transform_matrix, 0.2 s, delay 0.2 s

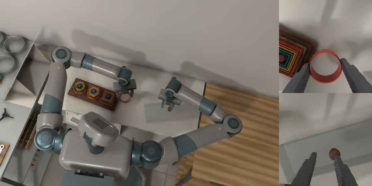R 438 -320 100, 0 1 -100, -19 -98 -1, 41. L 480 -57 78, 0 0 -100, 34 -94 0, 71. Base. Camera -227 -184 1633, 43 2 -90, 14 -99 4
right matrix: 0.982 -0.189 -0.005 0.438 -0.189 -0.982 0.009 -0.320 -0.007 -0.008 -1.000 0.100; gripper: 0.041
left matrix: 0.940 0.341 0.001 0.480 0.341 -0.940 -0.003 -0.057 0.000 0.004 -1.000 0.078; gripper: 0.071
base: 0.000 0.000 0.000

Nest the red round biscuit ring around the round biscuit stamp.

right matrix: 0.985 -0.175 0.002 0.441 -0.175 -0.985 0.000 -0.342 0.002 0.000 -1.000 0.099
left matrix: 0.940 0.341 -0.002 0.494 0.341 -0.940 -0.001 0.055 -0.003 0.001 -1.000 0.104; gripper: 0.067
